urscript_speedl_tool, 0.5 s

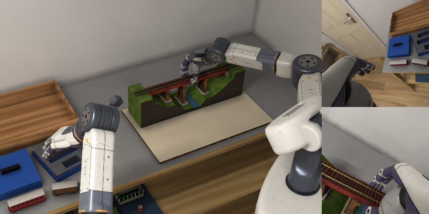R 138 1241 1657, -19 98 -5, -46 -4 89, 33, tips 15 23 124, 24 70 126, 6 71 126, -10 43 56, -22 42 51. L -204 1004 981, 0 100 0, 88 0 -47, 96, tips 15 12 123, 21 -106 124, 4 -106 125, -13 -107 122, -28 -104 102. Base. Camera 1373, 2 64 77, 100 -3 0

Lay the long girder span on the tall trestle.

speedl(in_tool([0.000, 0.000, 0.000, 0.00, 0.00, 0.00]), a=5) # right
rq_move(137) # right
set_thumb([0.000, -0.012, 0.001]) # right
set_index([0.000, 0.012, 0.000]) # right
set_middle([0.002, 0.009, 0.001]) # right
set_ring([0.001, -0.004, 0.009]) # right
set_little([0.001, -0.003, 0.012]) # right
speedl(in_tool([0.000, 0.000, 0.000, 0.00, 0.00, 0.00]), a=5) # left
rq_move(0) # left
set_thumb([0.000, 0.000, 0.000]) # left
set_index([0.000, 0.000, 0.000]) # left
set_middle([0.000, 0.000, 0.000]) # left
set_ring([0.000, 0.000, 0.000]) # left
set_little([0.000, 0.000, 0.000]) # left
set_base([0.000, 0.000, 0.000])
